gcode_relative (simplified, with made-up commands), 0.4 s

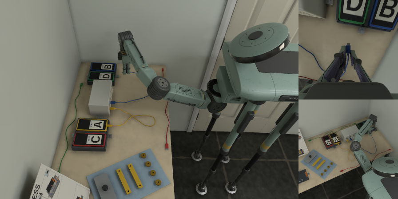R 738 -246 944, -1 0 -100, 15 -99 -1, 11. Base. Camera 648 881 1983, -4 -65 -76, -100 0 5

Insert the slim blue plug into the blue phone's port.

G91 G1 X17.9 Y-72.4 Z-18.8 A-0.4 B0.0 C-6.8 S0.0
